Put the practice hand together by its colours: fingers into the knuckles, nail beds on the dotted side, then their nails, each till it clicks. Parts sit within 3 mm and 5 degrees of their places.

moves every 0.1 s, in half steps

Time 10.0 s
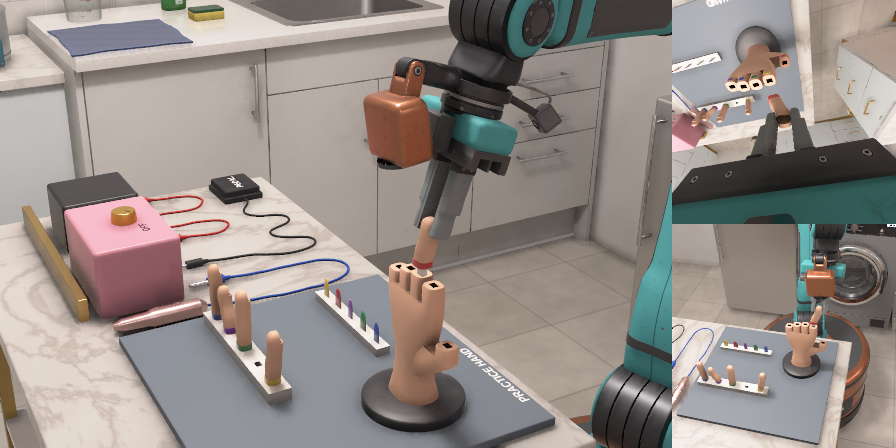C524 R527604482472595487546501411020

R542506479
R520510491
hold
hold
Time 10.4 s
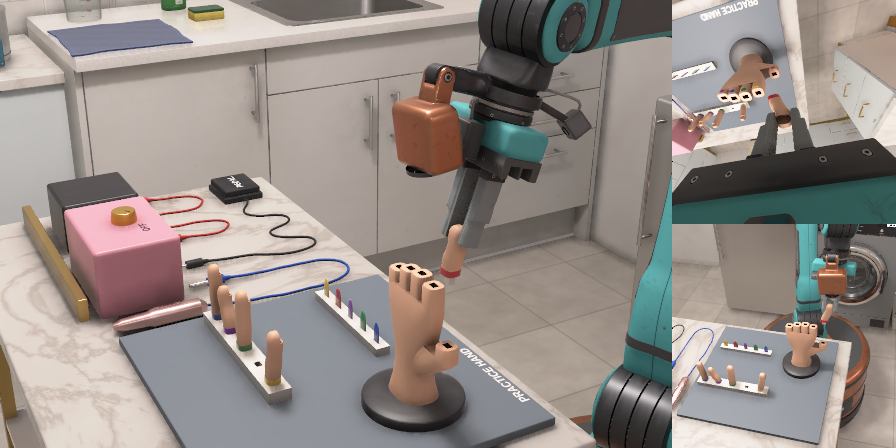C524 R532605479472595486546501411020

R502500501
hold
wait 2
R501502502
R501520502502500499500
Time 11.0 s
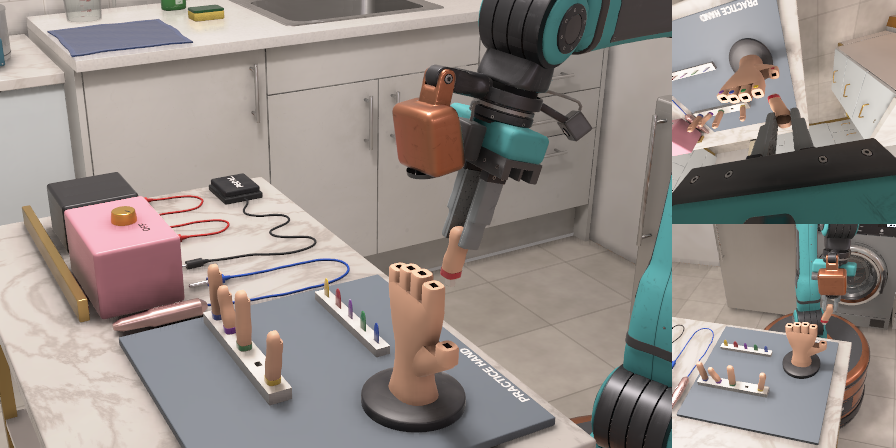C524 R532605479472595486546501411020

R501542502
R502570499504498499500
R502586499
R502580501
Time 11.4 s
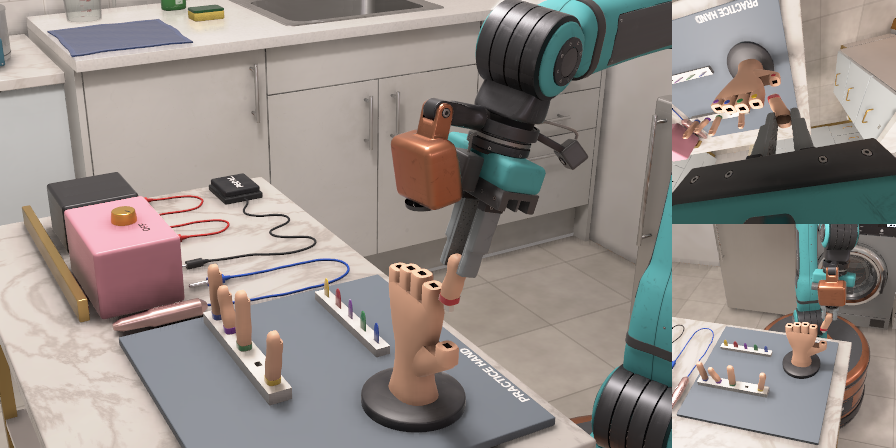C524 R532615479473596488547502412020

R502564501
R503544503
R502530501
R501516502
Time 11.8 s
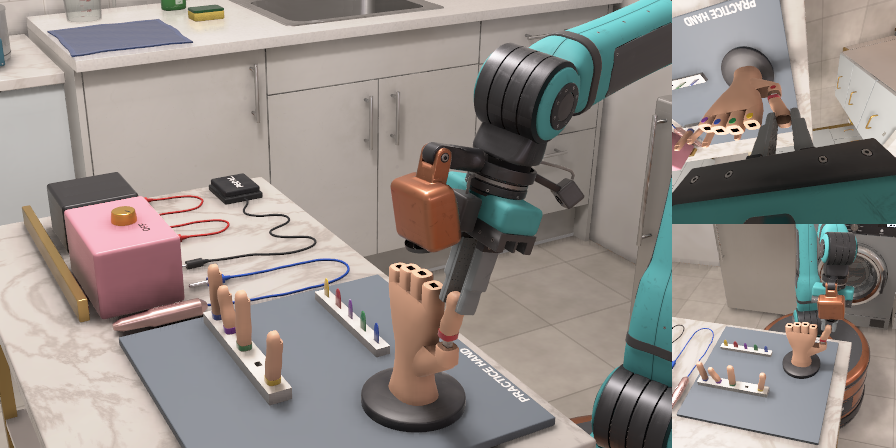C524 R532624479473596488547502412020

hold
hold
hold
R501510502
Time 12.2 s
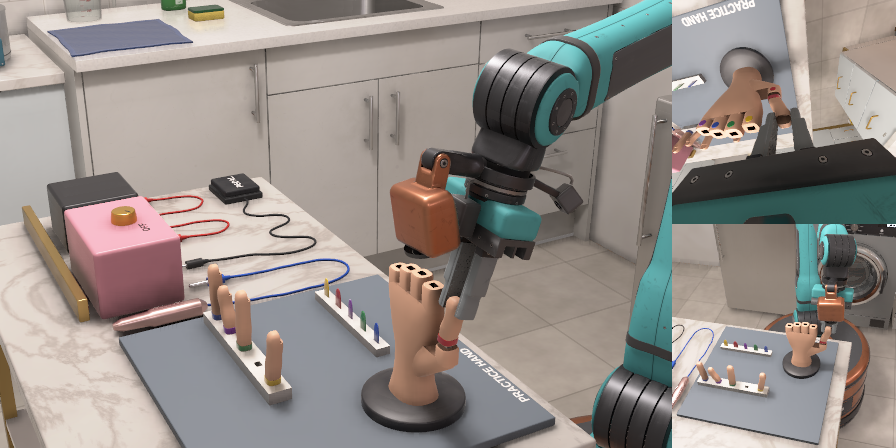C524 R532625479473596488547502412020

R501522502
R501528502
R501528502
R498530501
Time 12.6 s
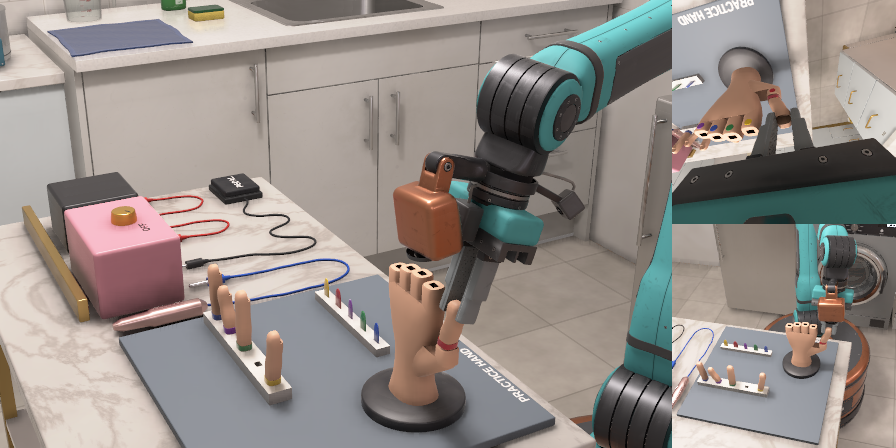C524 R532626479472595487547502412020

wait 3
R498526501
R501516502
R501504502
R503498503
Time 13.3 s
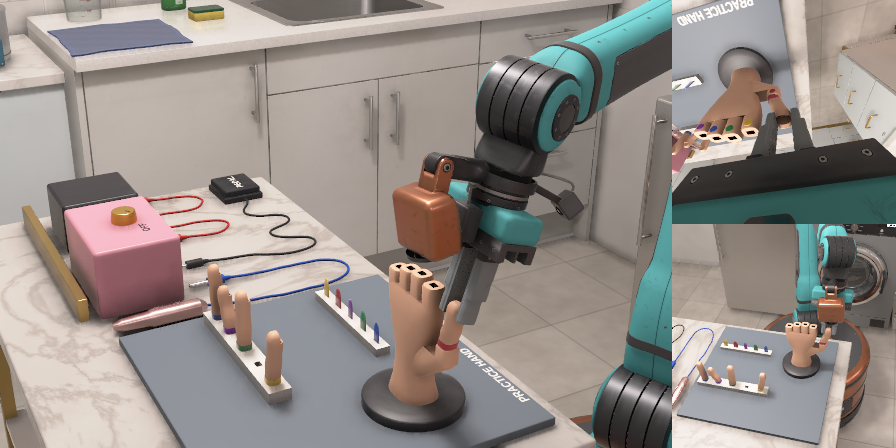C524 R532627479472595487547501412020

R503494503
hold
hold
hold
R503494503502500499510
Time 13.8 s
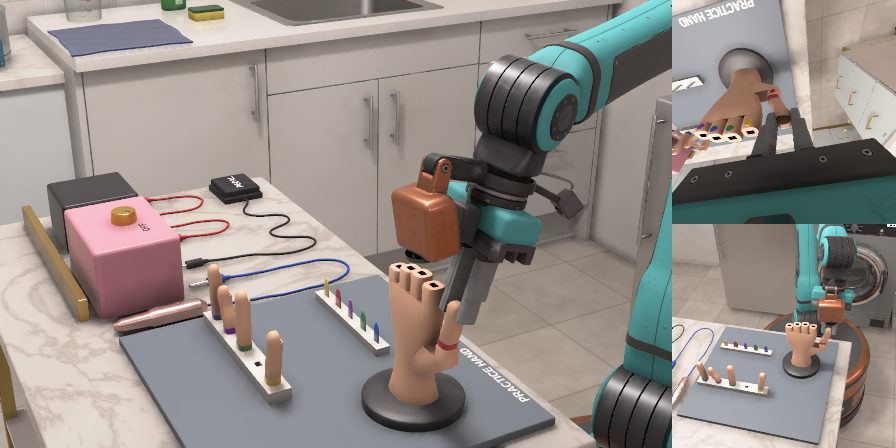C524 R532627479473595487547502412020

R503494503502500499506
hold
R500498500
hold
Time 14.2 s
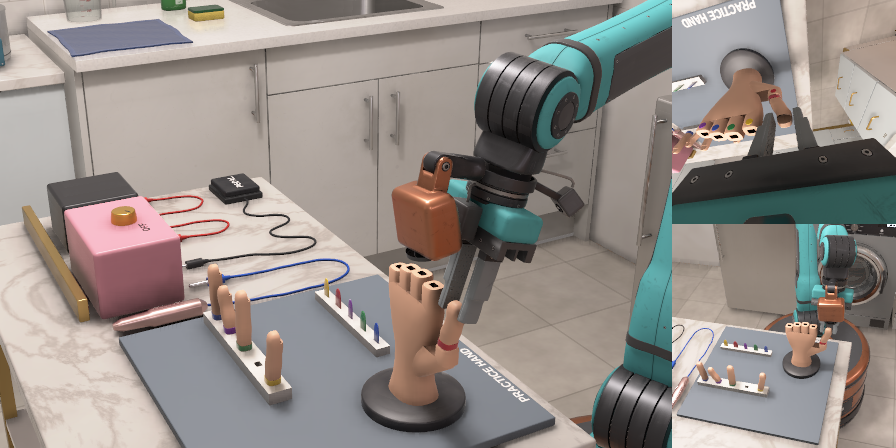C524 R532626479473596488547502412026

hold
hold
R502496501
R502480501
R499460502
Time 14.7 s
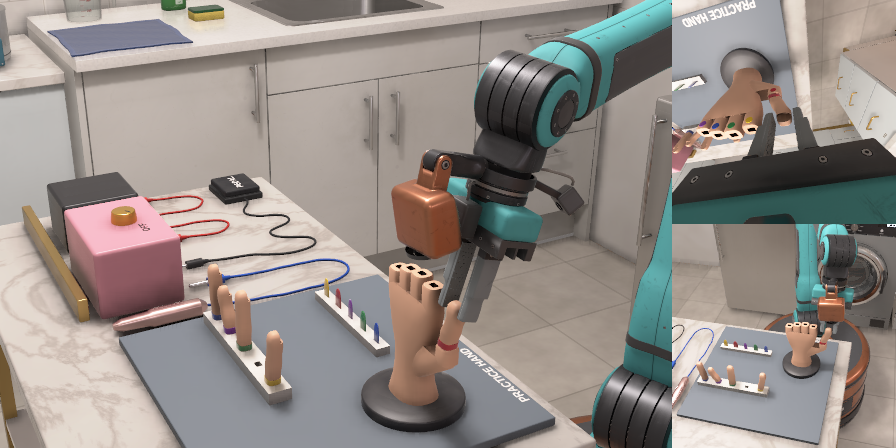C524 R532625479473596488547502412026

R486440508499500498500
R467436515
R437456527501502496500
R413484538503502495505
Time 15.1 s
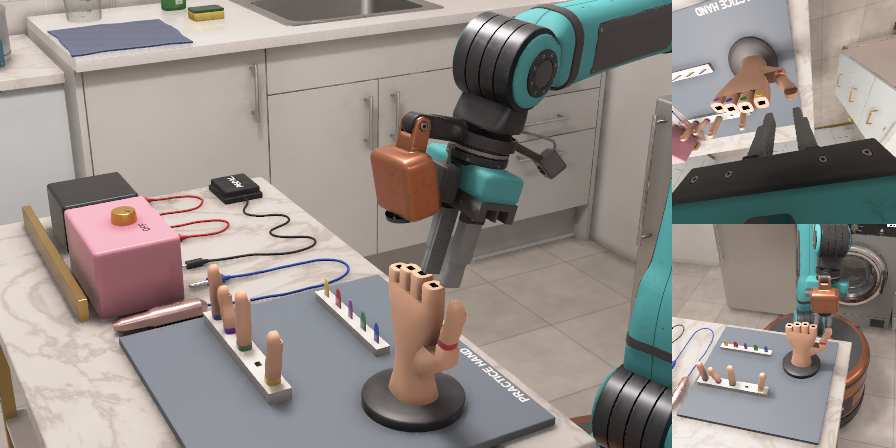C524 R528616481474596488547501412026

R394516546504502493500
R387538549504500493500
R387552550502500493500
R389560550502500493500
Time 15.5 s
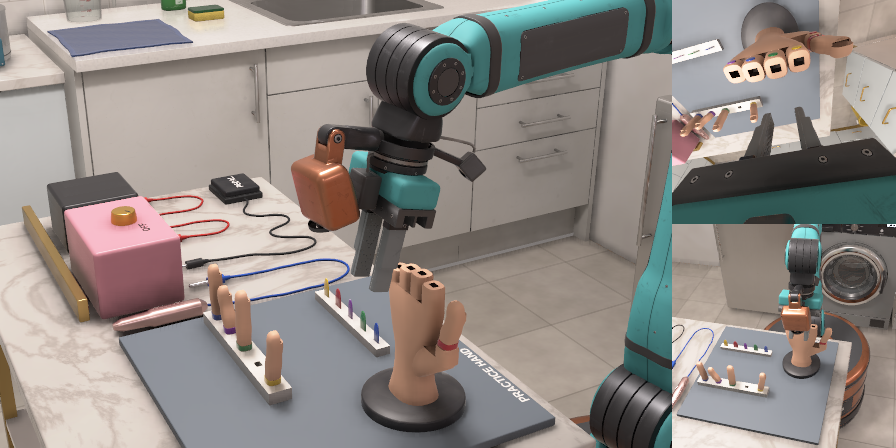C524 R507622489479597490547501412031

R391564549503500495500
R394566546505500495500
R402564544505500495500
R413560539503502495500
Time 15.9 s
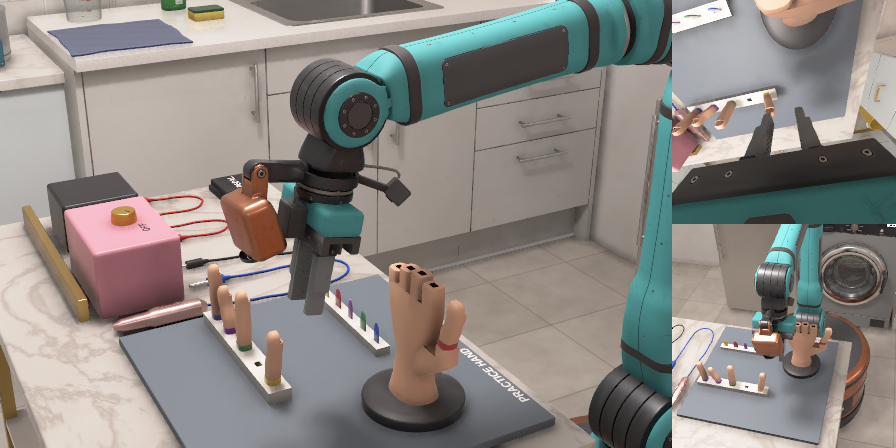C524 R489633497483598492547501412031

R435550529
R459538519
R480522509502500499500
hold
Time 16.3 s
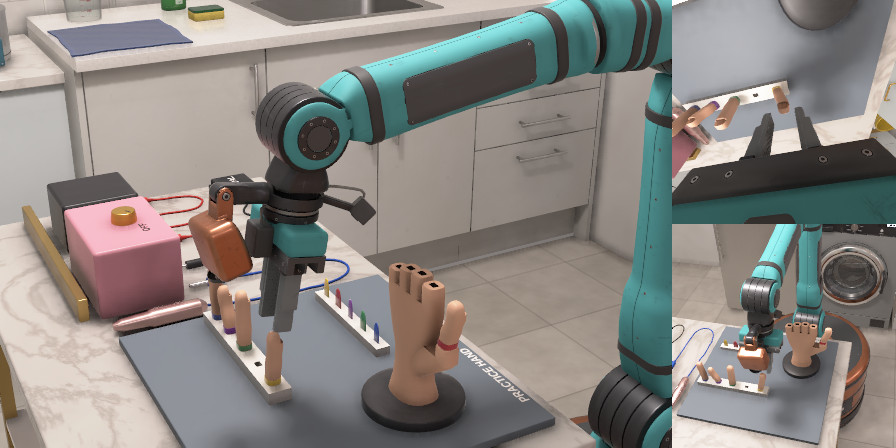C524 R482640500484598492546500411031

hold
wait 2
R502506501
R502522501498500501500
R502534499
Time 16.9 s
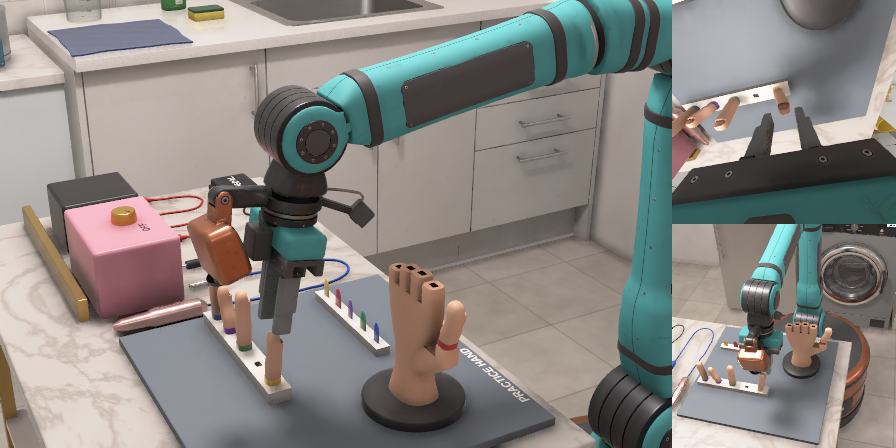C524 R482641500485599493546501411031

R502538499
R502528499
R504518501
R502506501500500500469
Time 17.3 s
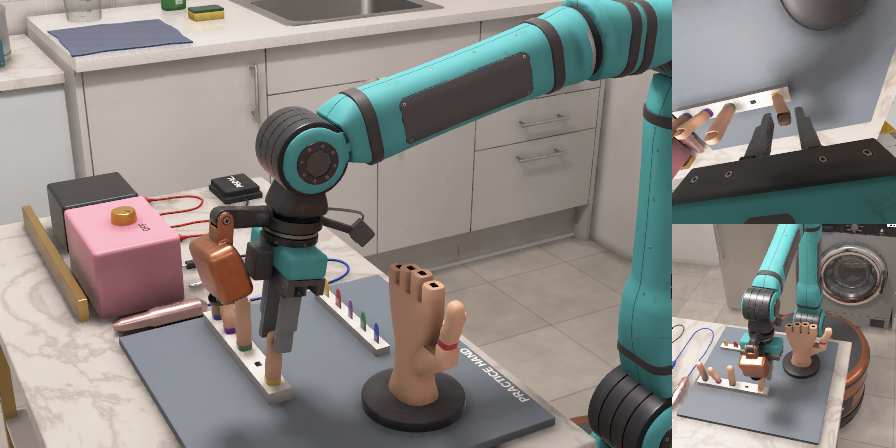C524 R482647500485598492546500411031

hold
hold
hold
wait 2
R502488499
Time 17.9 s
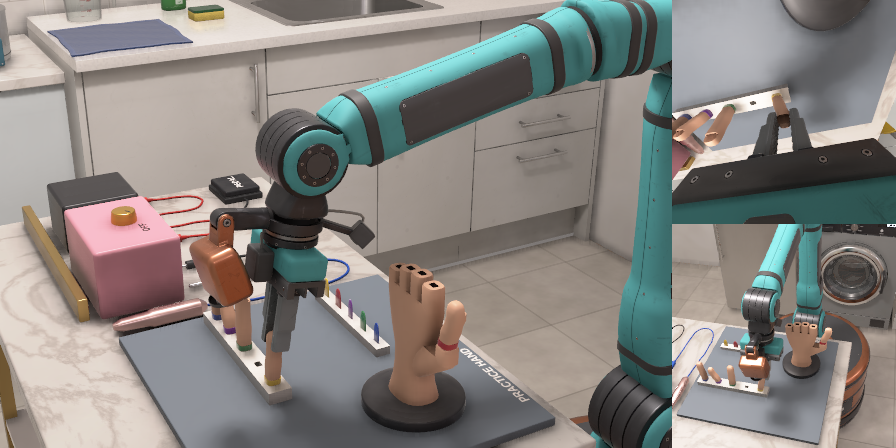C524 R482647500485599492546500411017

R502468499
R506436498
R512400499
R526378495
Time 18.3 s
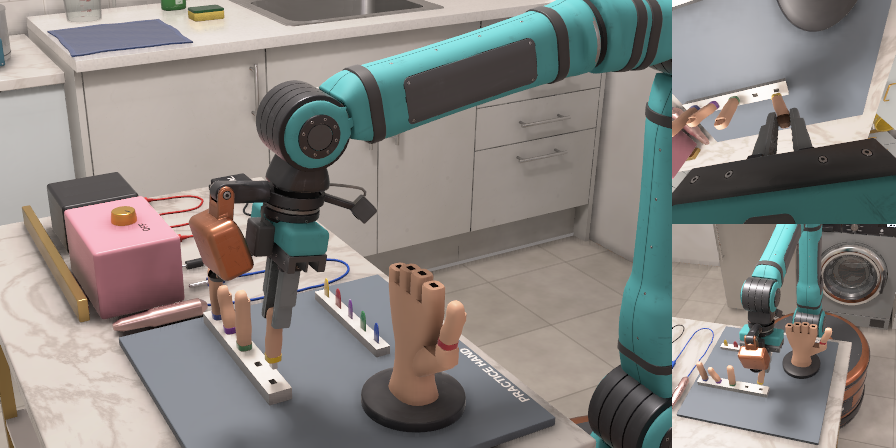C524 R483639500485598492546500411018

R543368491
R564372483
R581380479
R597394475
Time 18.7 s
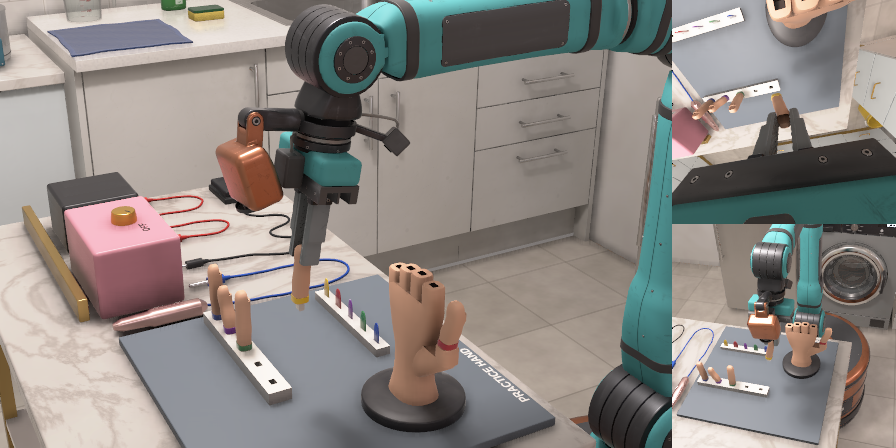C524 R493616497484598492546500411017

R610408471
R617422467
R623432465
R623444465
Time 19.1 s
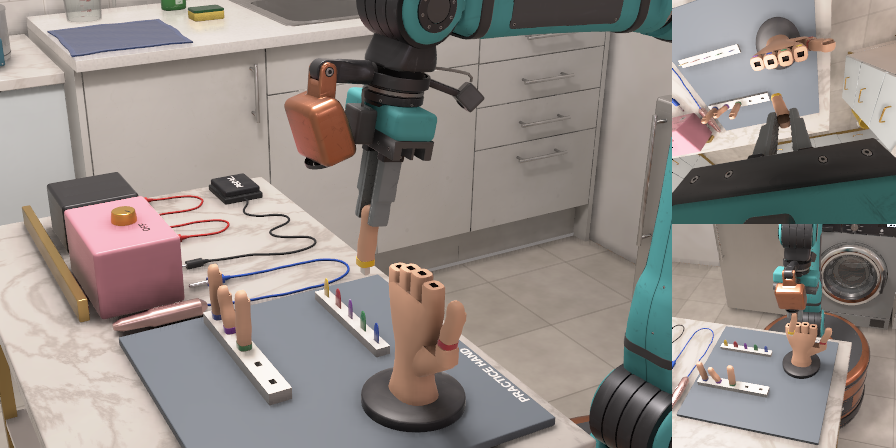C524 R510604492484598493546501411017

R617458467
R597480475
R566504483
R537516492
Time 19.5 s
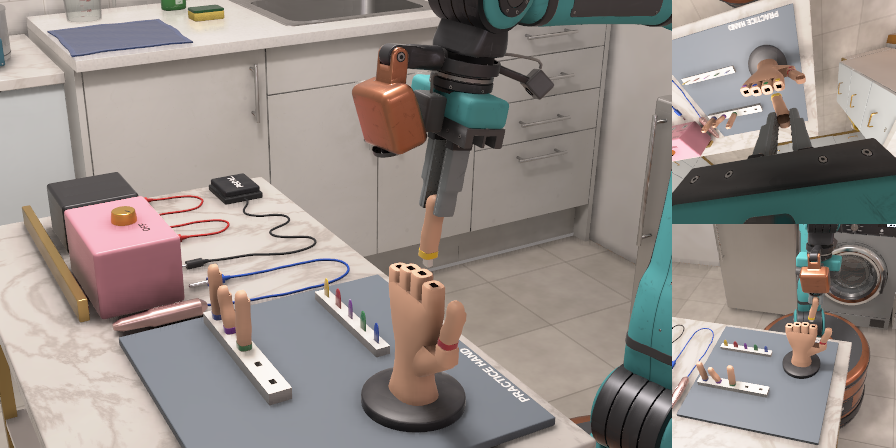C524 R527600487484598492546501411017

hold
hold
hold
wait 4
R502504499
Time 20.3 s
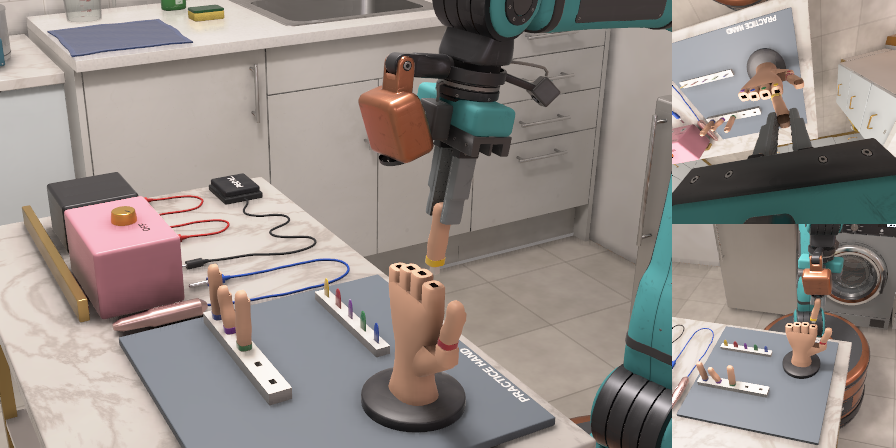C524 R529602487485599492546500411017

R500516500
R500526500499500498500
R500528500
R502522501
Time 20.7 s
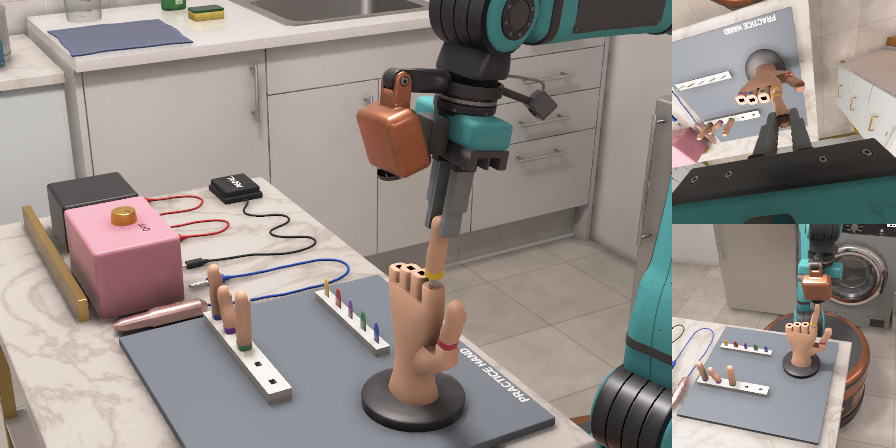C524 R528606486485599492546500411017

R502512501
hold
hold
hold
R502508501
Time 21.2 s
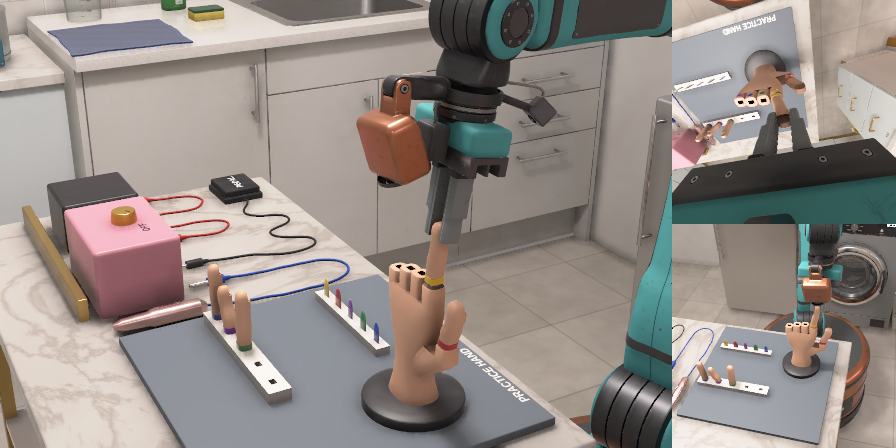C524 R528607487486599492546500411017

R502518501
R502524499
R500524500
R500524500
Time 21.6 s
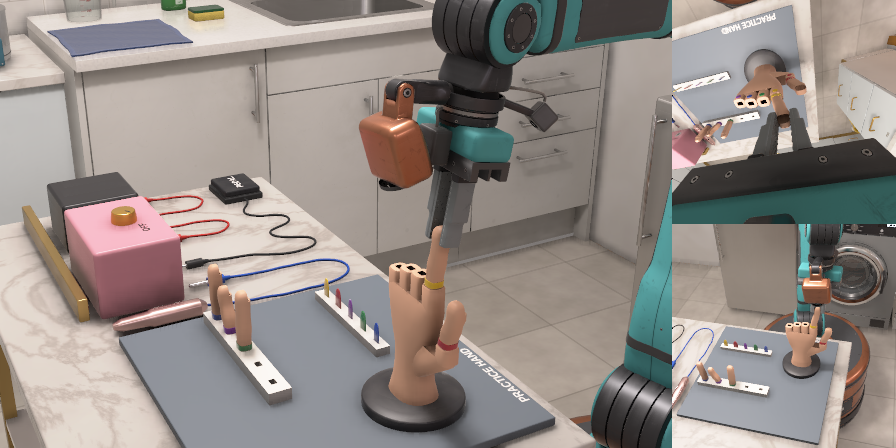C524 R529608487484598492546500411017

R500526500499500498500
hold
hold
hold
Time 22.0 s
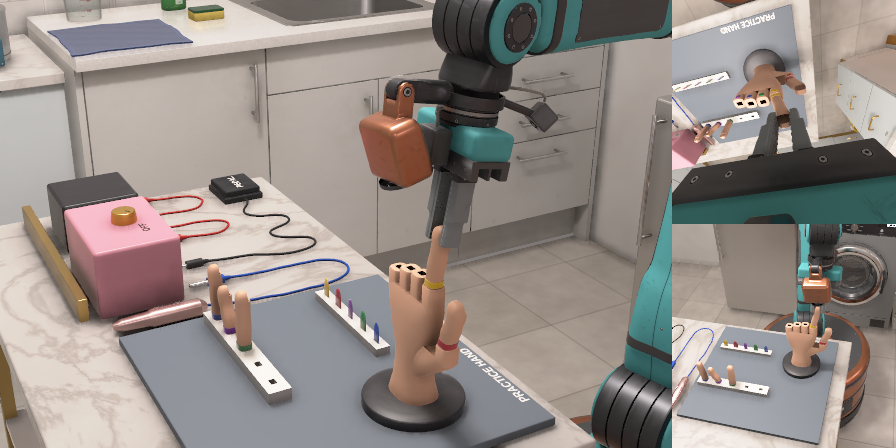C524 R529608487484598491546499411017

R500518500
R502508499
R502500501
R502496501
R502494501
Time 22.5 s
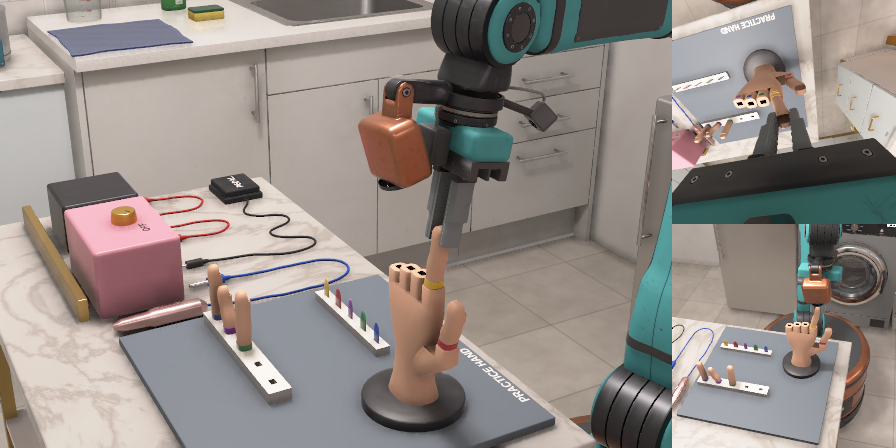C524 R528608487485598491546499411017

hold
hold
R502494501500500500510
R502494501500500500506
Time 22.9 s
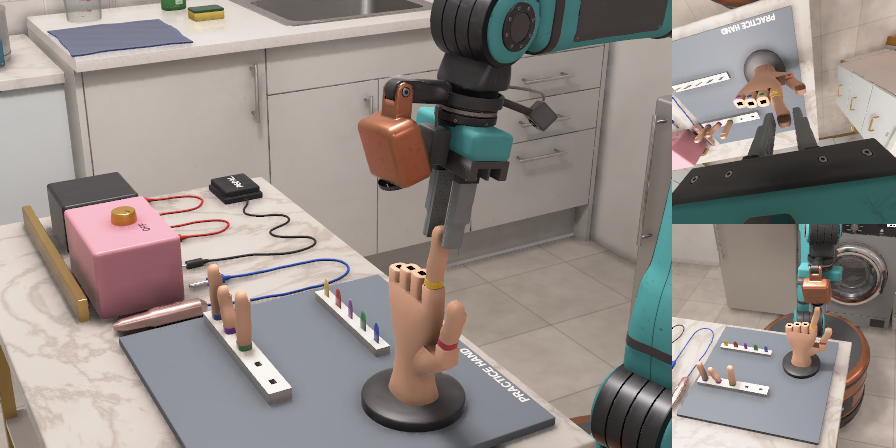C524 R529608487485598491546499411027

hold
hold
hold
hold
R502488501
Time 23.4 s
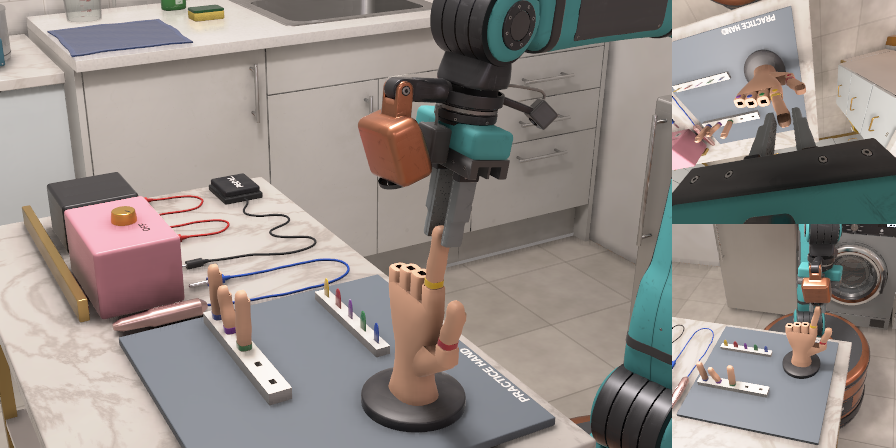C524 R529608487485599491546499411023

R502470501
R496454507
R482446517
R459458534499500502500
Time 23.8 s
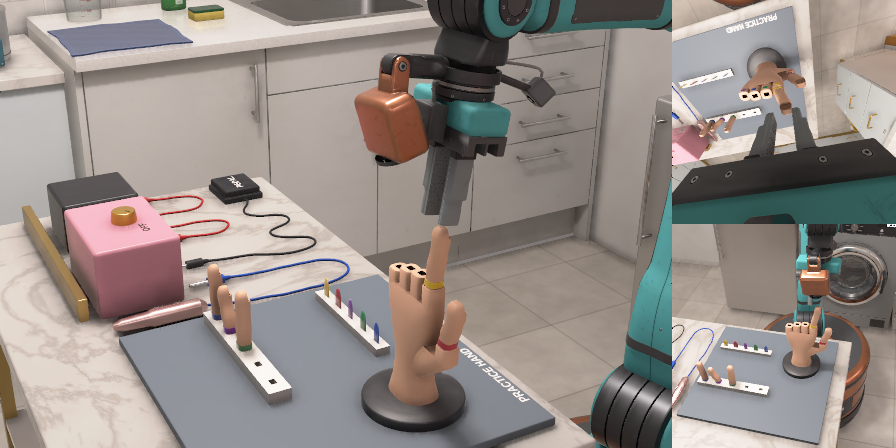C524 R527601488485598491546499411023

R433484551499500504500
R414512566498500507505
R403536573498500507500
R404550575498500507500
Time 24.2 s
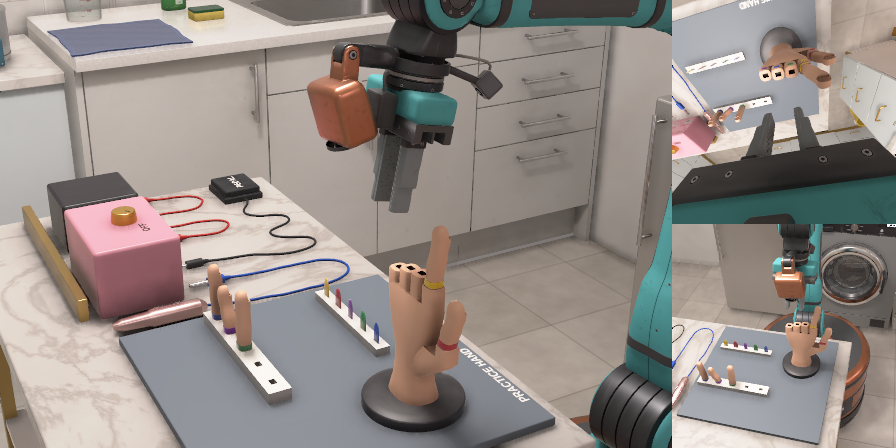C524 R513603498482598490546499411028

R404560575498500507500
R408566574498500507500
R408568574498500507500
R409570572498500507500
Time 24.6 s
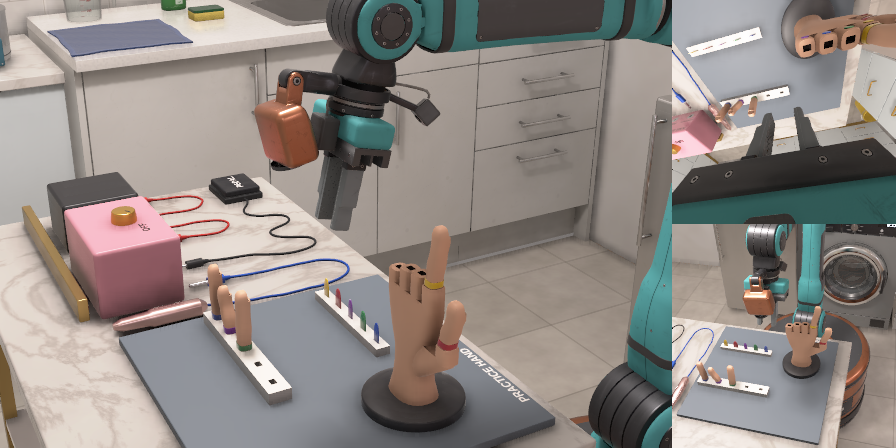C524 R497614510479597488546499411028

R409572572498500507500
R409574570498500507500
R411574571498500509500
R411574569
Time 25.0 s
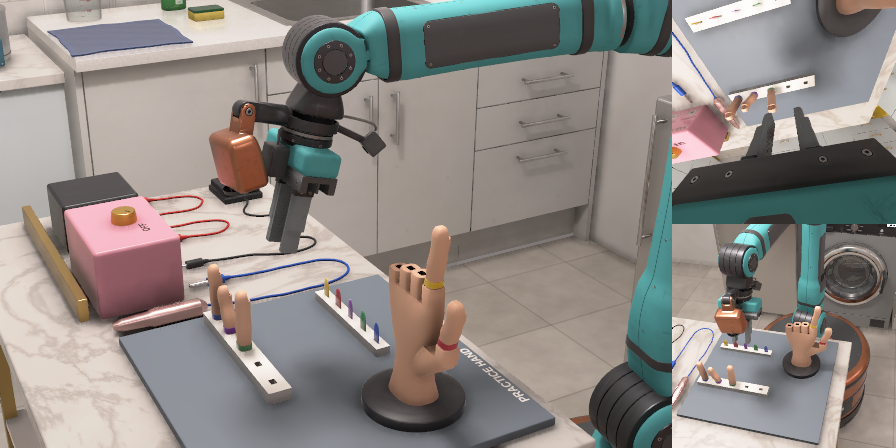C524 R482626521476596486546499411028

R413574569498502507500
R416572566500502506500
R423568560500502506500
R438558547500500506500
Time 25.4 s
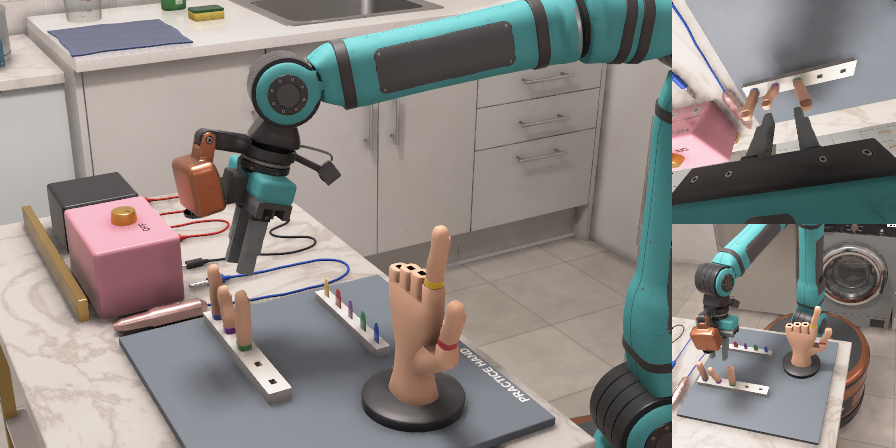C524 R468638532473595486546499411028

R457546534
R476530521
hold
hold
